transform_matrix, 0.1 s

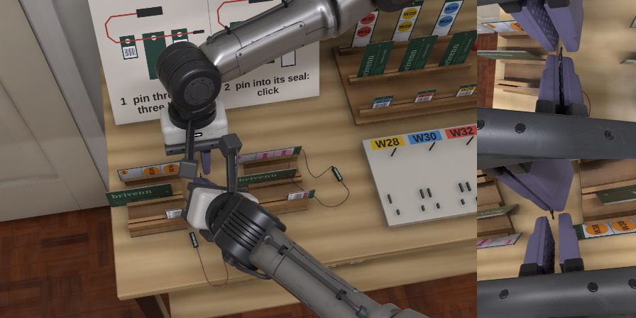R 339 -35 86, 0 27 -96, 100 0 0, 9. L 343 11 76, 30 -70 -65, -88 5 -47, 2. Base. Camera 360 378 884, -9 -45 -89, -98 17 2
right matrix: 0.000 1.000 0.000 0.339 0.962 0.001 0.274 -0.035 0.274 0.000 -0.962 0.086; gripper: 0.009
left matrix: -0.361 -0.882 0.302 0.343 -0.711 0.050 -0.701 0.011 0.604 -0.468 -0.646 0.076; gripper: 0.002
base: 0.000 0.000 0.000

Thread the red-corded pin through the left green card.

right matrix: -0.001 1.000 0.000 0.339 0.959 0.001 0.283 -0.037 0.283 0.000 -0.959 0.087
left matrix: -0.361 -0.882 0.302 0.343 -0.711 0.050 -0.701 0.012 0.604 -0.468 -0.646 0.076; gripper: 0.000
